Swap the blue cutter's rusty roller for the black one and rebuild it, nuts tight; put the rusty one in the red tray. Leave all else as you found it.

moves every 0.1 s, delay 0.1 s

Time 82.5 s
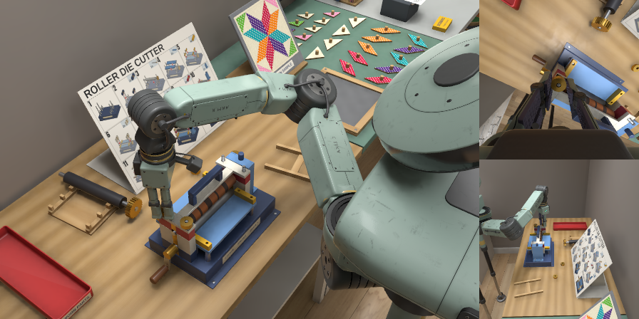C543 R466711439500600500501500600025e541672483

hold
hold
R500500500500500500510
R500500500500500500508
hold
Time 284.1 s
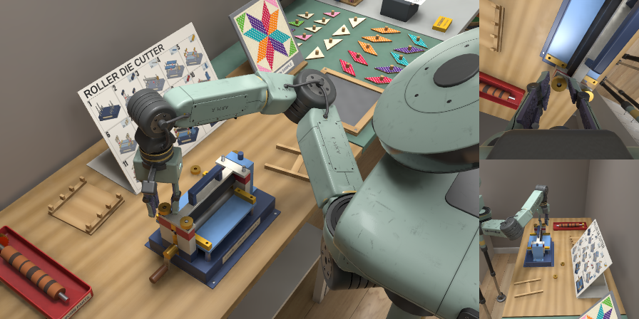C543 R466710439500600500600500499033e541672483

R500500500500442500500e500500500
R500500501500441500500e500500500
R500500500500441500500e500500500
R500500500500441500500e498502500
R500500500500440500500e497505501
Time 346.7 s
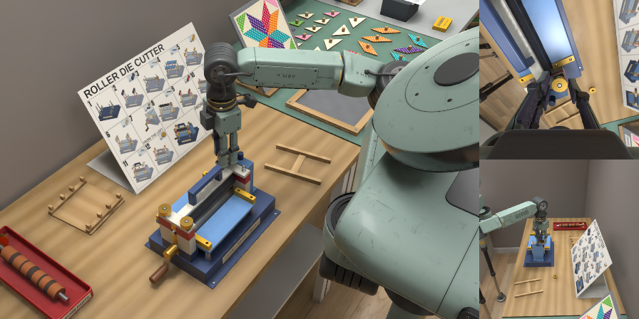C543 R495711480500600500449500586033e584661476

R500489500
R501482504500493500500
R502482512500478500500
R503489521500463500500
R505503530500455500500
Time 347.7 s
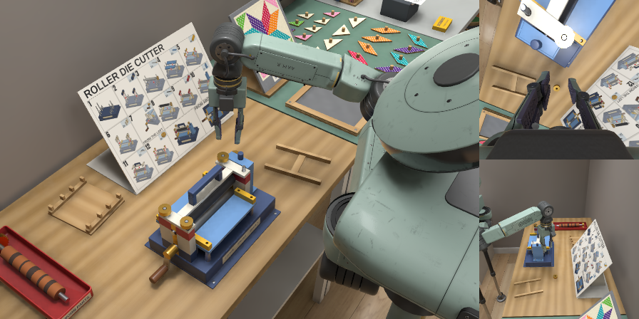C543 R498711501500600499400500495033e583673481

R506526530501449500500e501518505
R505528528500449500500e500511503
R504529527501450500500e499511503
R504530525501449501500
R504533522500449500500
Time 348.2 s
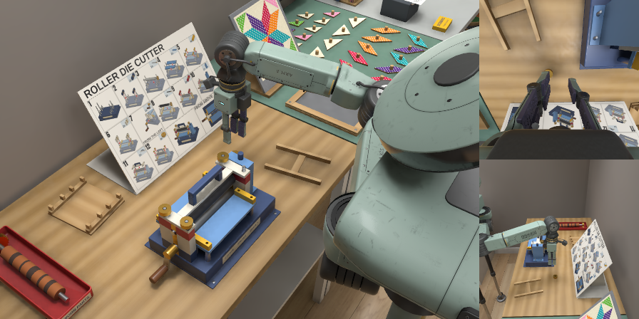C543 R500725515500600499439500420033e583680483

R503531517500455500500
R501525510501468500500
R501516503501482500500
R500507500501492500500
hold
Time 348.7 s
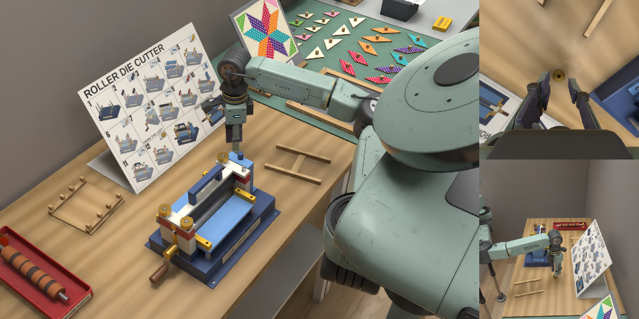C543 R502741524500600499514499401033e582690485

hold
R500504500500500500508
R500510500
R500515500
R500516500
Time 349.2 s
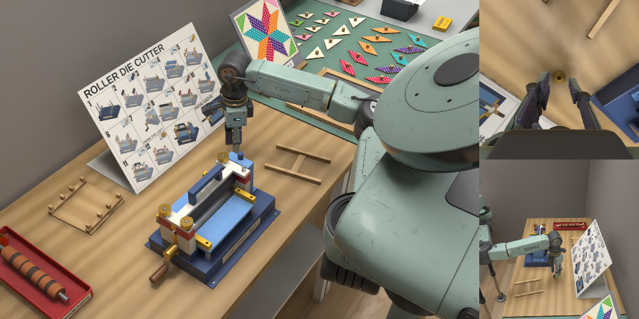C543 R501743524500600500516500401038e583691485

R500514500
R500511500
R500506500
hold
hold
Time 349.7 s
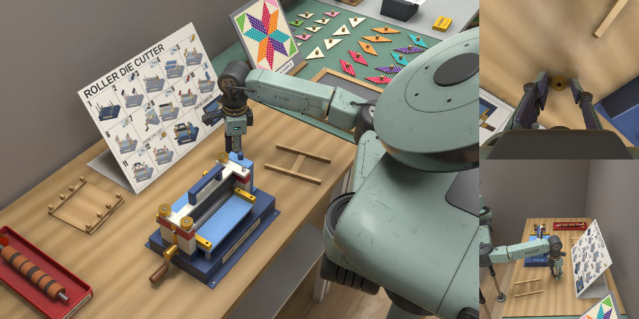C543 R501750524500600500516500401041e583694486

R500500500500500501480
hold
hold
hold
hold
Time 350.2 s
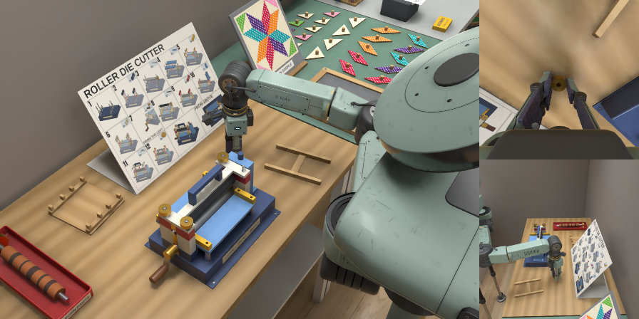C543 R501750524499600500516500401026e583694486

hold
R500498500
R500489500500496499500
R500478499500488499500
R501463493500471500500
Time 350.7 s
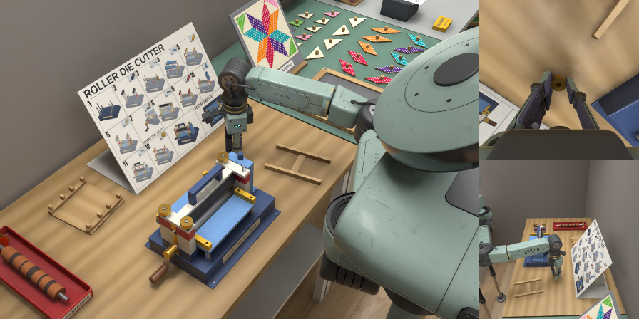C543 R501747524500600500521500402025e583693486

R501451486499454500500
R502449477499447500500e506471493
R502451470500444500500e508468491
R504455464500444500500e509465488
R504460460499444499500e509473489
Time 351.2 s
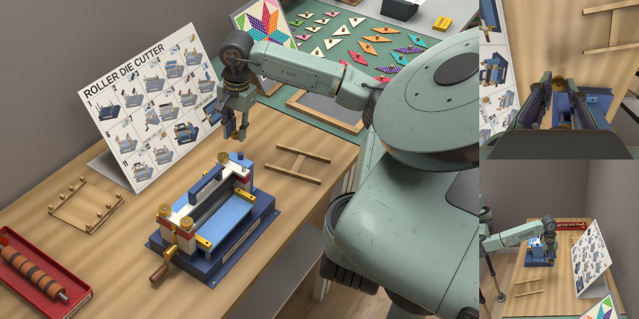C543 R503721513499600501590501457025e586680483

R504464457499445499500e507487493
R504467454499445499500e508484491
R504471450499443499500e508486491
R504477448499444500500e506493494
R504489450499448500500e507496495
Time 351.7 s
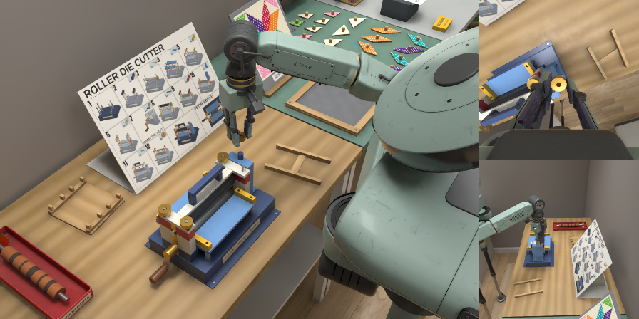C543 R506703488500600501582499557025e591668477

R504500455499453499500e505502499
R503512472499468499500e502512504
R501518489499482500500e501517506
R500513498499491500500e500511504
hold
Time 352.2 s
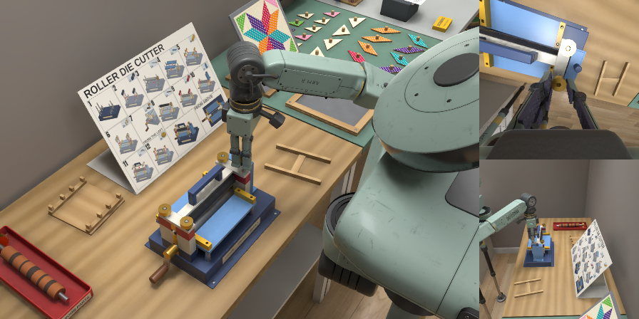C543 R508706472500600500532500595025e593672477

hold
R500500500
R501502500
R502503499
R501504499
R500504500
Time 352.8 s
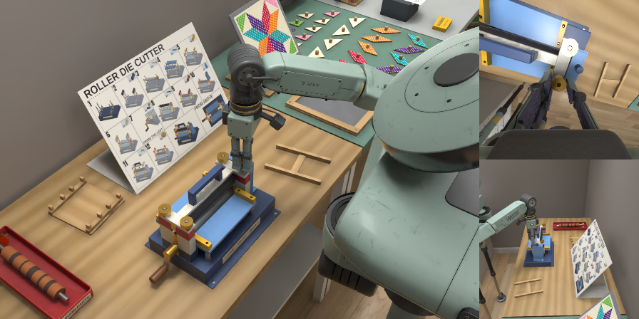C543 R508707472500600500531500595025e594673478

R500500500
hold
hold
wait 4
R499500501
hold
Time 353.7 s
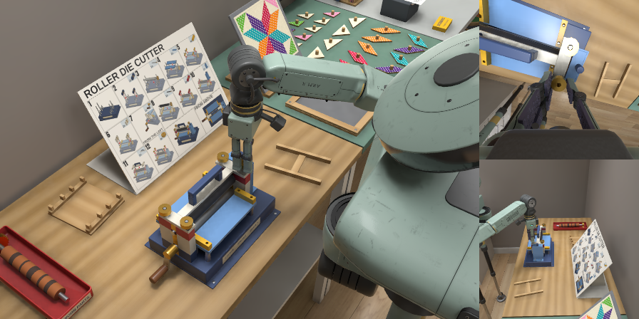C543 R508707472500600500531500595025e594673478

R499501501
R499502501
R499504500
R500505500
R500504500
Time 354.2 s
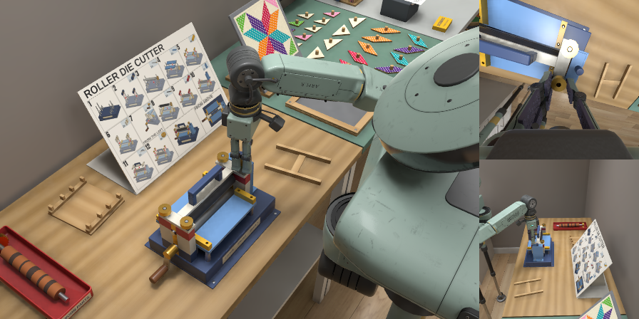C543 R508708472500600500531500595025e593674478

R500504500
hold
R500500500
hold
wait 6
R500500500500504500500
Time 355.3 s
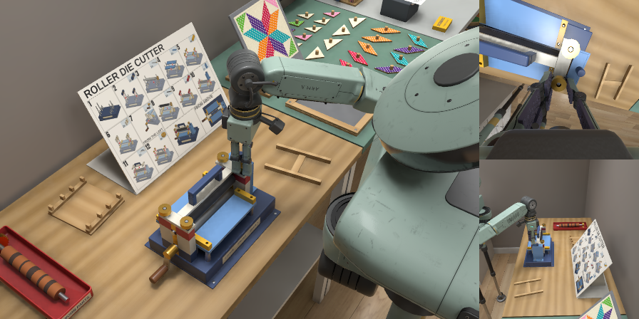C543 R508710472500600500531500595025e594675478

R499500500500525500500
R499500500500548500500
R499500500500557500500e507470484
R499500500500559501500e505478487
R499500500500559501500e503489493
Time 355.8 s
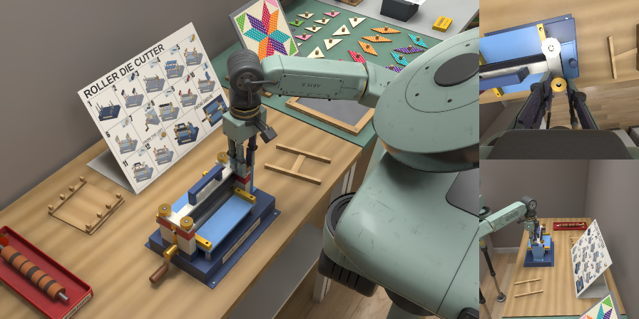C543 R508710472501600500579500561025e596666474

R499500500500559500500e501497499
R499500500500558500500e500504502
R499500500500559500500e500505502
R499500500501560500500e501500500
R500500501501559500500e501498499
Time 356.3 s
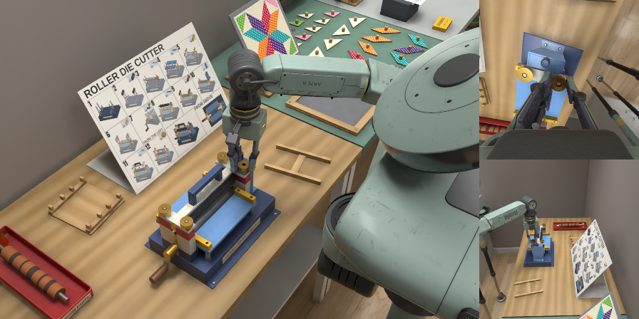C543 R507710472500600499590499455025e596664473

R500500501500559500500e501501500
R500500501500560500500e501499499
R500500500501560500500e501500500
R500500500501559500500e500503502
R500500500500559500500e500504502
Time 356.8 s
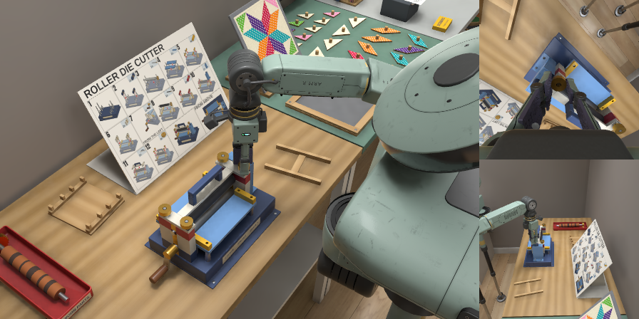C543 R507710472500600500498500400025e596664472

R501500500500559500500e501499499
R501500500500558500500e501497498
R501500500500559500500e500500500
R501500500500558500500e500500500
R501500499500559500500e500500500
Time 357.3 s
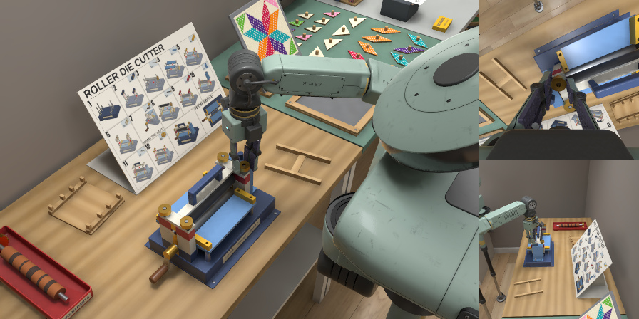C543 R507710472500600500409500458025e597664472

R501500499500559500500e500500500
R500500499500559500500e499502501
R500500499500559500500e499501501
R500500499500555500500e500499500
R500500499500534500500
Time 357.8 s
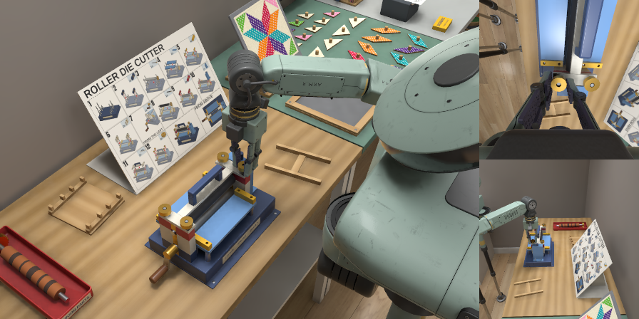C543 R507710472500600501423500563025e596664473

R500500499500512500500
hold
hold
R500500499499499501510
R500500499499499501507
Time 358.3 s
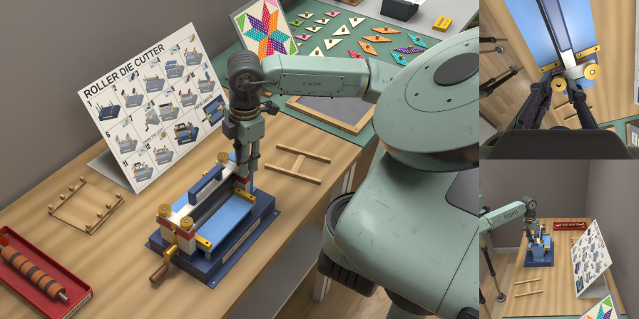C543 R507710472501600501446500584025e596663472

R500500499500499500500
hold
R499500500500496500500
R500500500500475500500
R500500500500453500500
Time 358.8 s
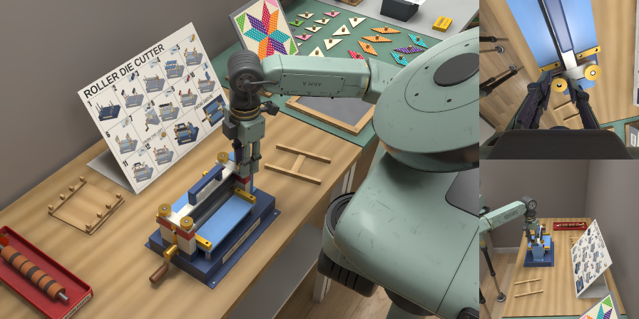C543 R507710472500600500443500582033e596663472

R500501500500444500500e495523512
R500501500500440500500e496516508
R500500500500441500500e499502501
R500499500500442500500e500496498
R500500500500442500500e500500500
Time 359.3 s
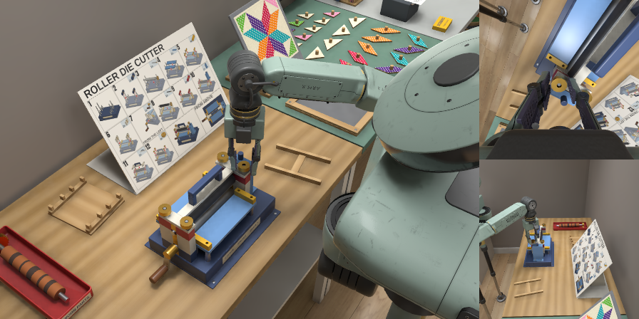C543 R507710472500600500400500494033e595672477

R500500500500441500500e500500500
R500500500500441500500e500497499
R500500500500441500500e500500500
R500500500500441500500e500502501
R500500500500440500500e500499499
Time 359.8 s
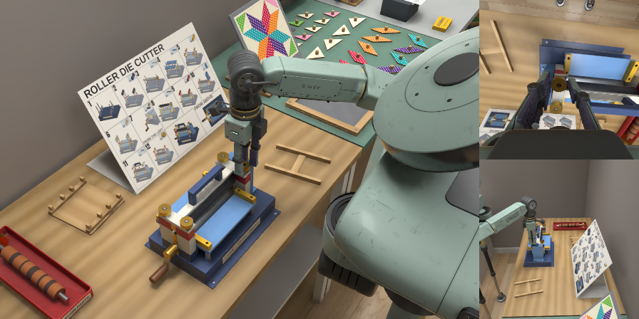C543 R507710472500600500460500408033e595671476

R500500500500442500500e500498499
R500500500500441500500e500502501
R500500500500440500500e500499500
R500500500500441500500e500497499
R500500500500440500500e500500500
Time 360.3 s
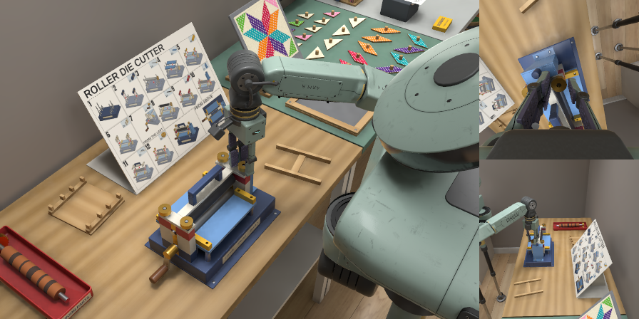C543 R507710472500600500566500424033e595671476

R500500500500440500500e499501500
R500500500500441500500e500498499
R500500500500441500500e500499500
R500500500500441500500e499501501
R500500500500442500500e500498499
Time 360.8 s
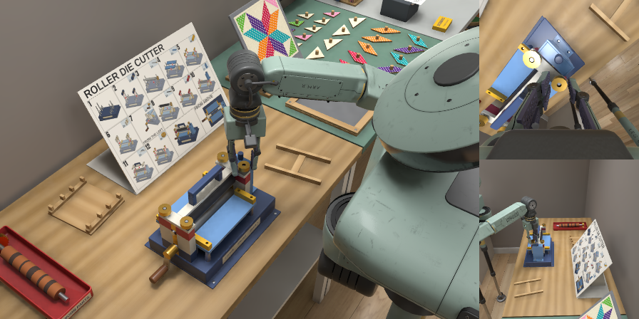C543 R507710472500600500596500527033e595671476

R500500500500442500500e498506503
R500500500500446500500e496512506
R500500500500466500500e497506503
R500500500500488500500
hold
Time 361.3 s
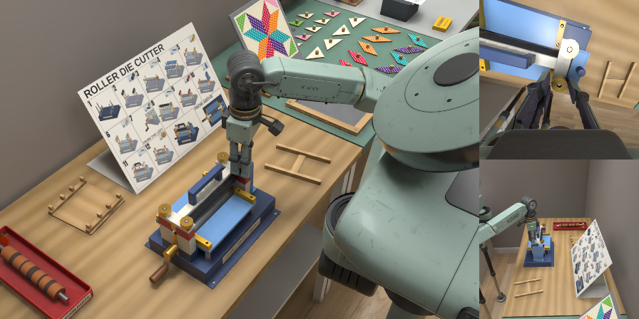C543 R507710472500600500533500594032e594674478

hold
R500500500500500499489
R500500500
hold
hold
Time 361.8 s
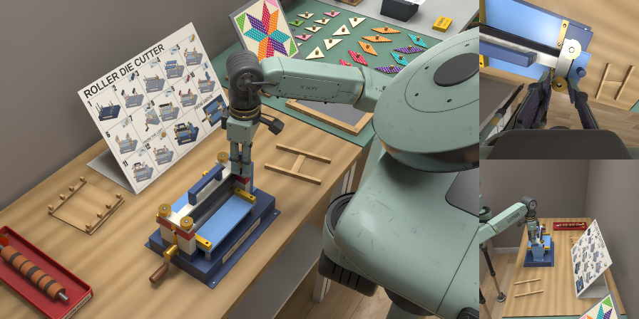C543 R507710472501600500531500595027e594674478

hold
hold
R500500500500505501500
R500500500500525501500
R499500500500547500500e506475487
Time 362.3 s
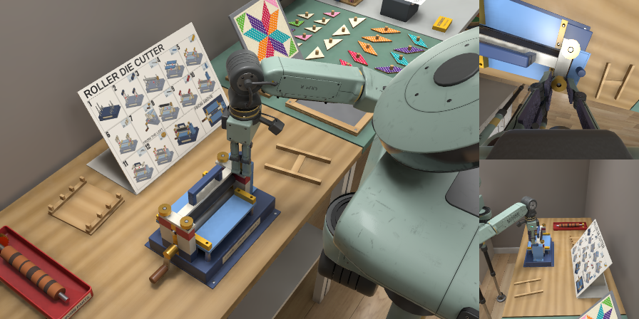C543 R508710472500600500534500594026e594674478

R499500500500557500500
R499500500500558500500e504482490
R499500500500558500500e501494497
R500500500500559500500e500500500
R500500500501560500500e500502501
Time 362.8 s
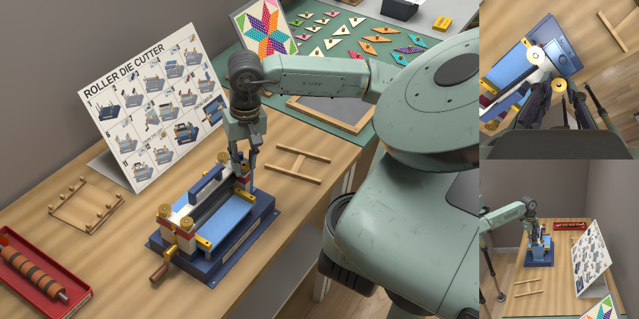C543 R508710472500600499595500532025e596664472

R500500500500560500500e500504502
R500500500500559500500e500500500
R500500500500558500500e501497498
R500500500500560500500e501499499
R500500500500560500500e500501500
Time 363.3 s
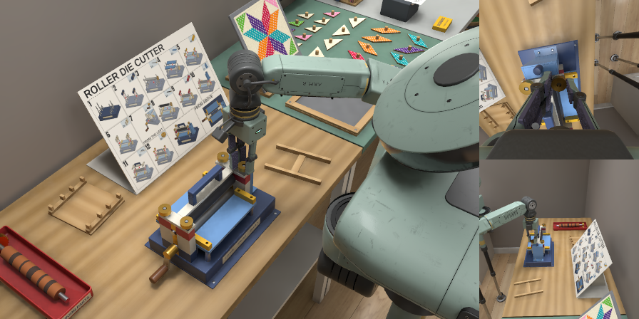C543 R507710472500600500562500421025e597664472

R500500500500558500500e500503502
R500500500500559500500e500500500
R500500500500559500500e500500500
R501500500500558500500e500501500
R501500500500559500500e501497498
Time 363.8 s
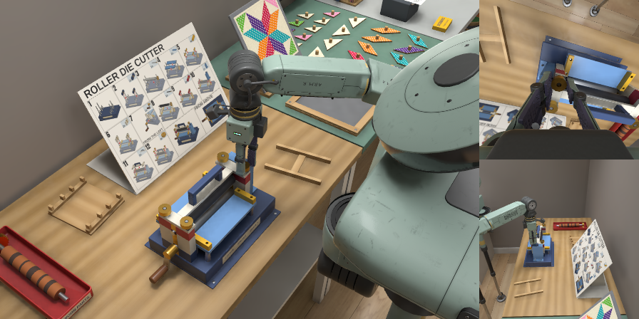C543 R507710472500600500455500411025e597664472

R500500500500560500500e500497499
R500500499500559500500e499501501
R500500499500558500500e498504503
R500500499500559500500e499500500
R500500499500559500500e500499499
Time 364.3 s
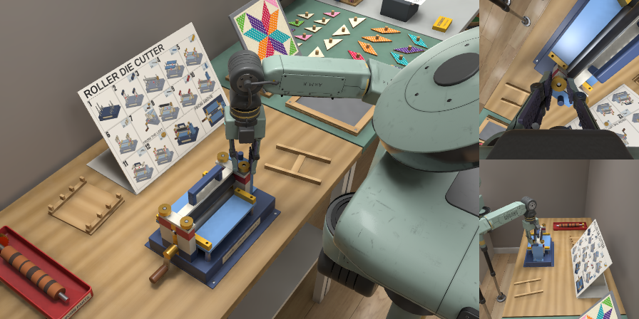C543 R507710472500600500400500501025e597664473

R500500499500558500500e499501501
R500500499499555500500e500496498
R500500499499534500500
R500500499500513500500
hold
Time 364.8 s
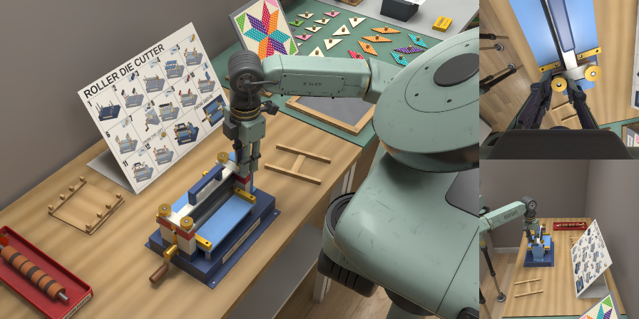C543 R508710472500600500444500583025e597662472

hold
R499500499500499500510
R499500499500499500507
hold
hold
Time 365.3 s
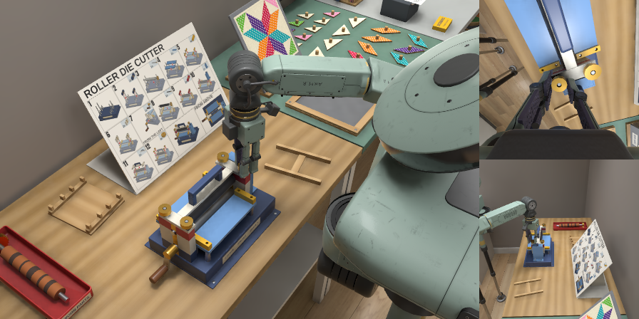C543 R507710472500600500446500584030e597662471

R500500500500496500500
R500500500500475500500
R500500500500453500500e495527515
R500501501500443500500
R500501501500441500500e496515508
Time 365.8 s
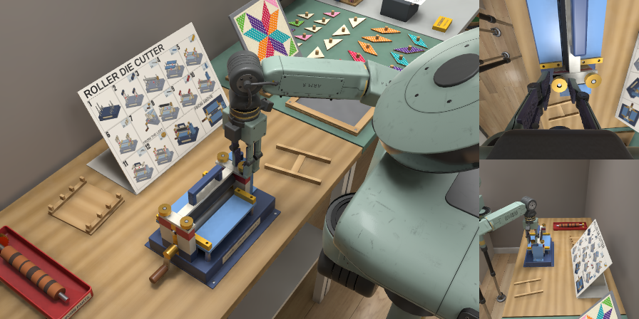C543 R507710472500600500419500558032e596668475

R500500500500440500500e500499500
R501499499500442499500e500497499
R500500500500441500500e498502501
R499500500500440500500e501498499
R500500500500441500500e501498499
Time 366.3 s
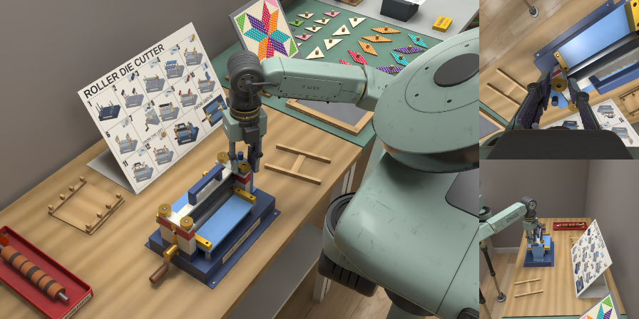C543 R507710472500600500412500452032e595672477

R501500500500441500500e500503501
R500500500500440500500e501500500
R500500500500442500500e501496498
R500500500500440500500e500500500
R500500500500440500500e500501500
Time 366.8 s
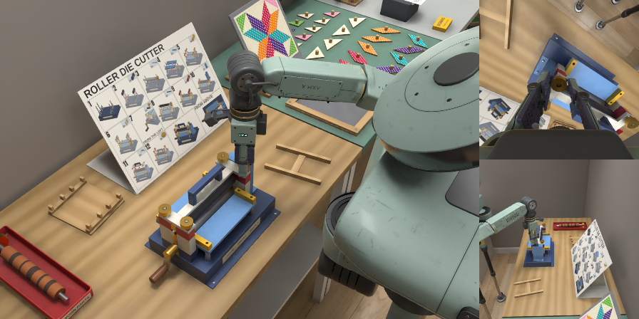C543 R507710472500600500504500400032e595671476

R500500500500442500500e500498499
R500500500500442500500e500499500
R500500500500441500500e499501501
R500500500500440500500e500498499
R500500500500440500500e500498499
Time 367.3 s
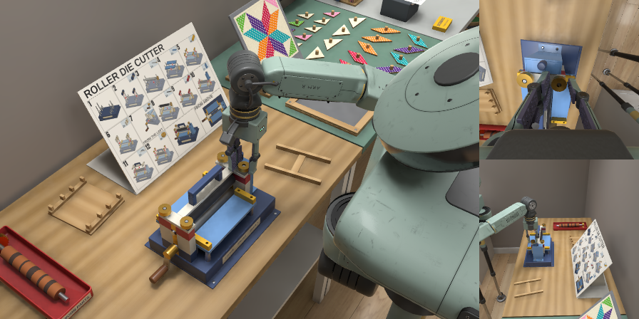C543 R507710472500600500592500460032e595671476

R500500500500441500500e499501501
R500500500500441500500e499499500
R500500500500441500500e499502501
R500500500500441500500e498504502
R500500501500446500500
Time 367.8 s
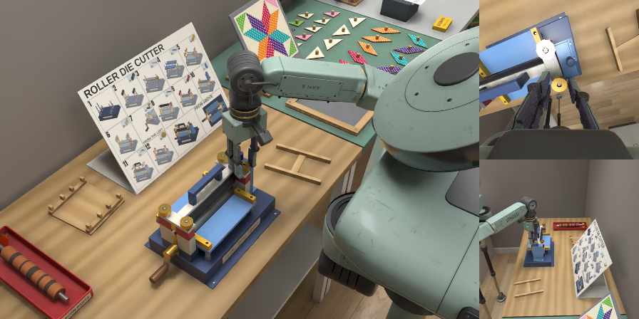C543 R507710472500600500575500566032e595671477

R500500500500465500500e496510505
hold
hold
hold
R500500501500500500489
